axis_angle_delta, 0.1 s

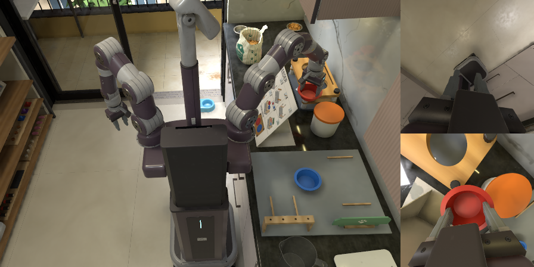R 331 -563 193, 9 -9 -99, -68 -74 0, 71. L 242 366 110, 0 0 -100, 64 -77 0, 36. Base. Camera -800 -29 1260, 64 1 -77, -3 -100 -4

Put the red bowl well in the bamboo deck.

right position: 0.0 0.0 0.0; gripper: 7.8
left position: 0.0 0.0 0.0
base: 0.5 0.0 0.0
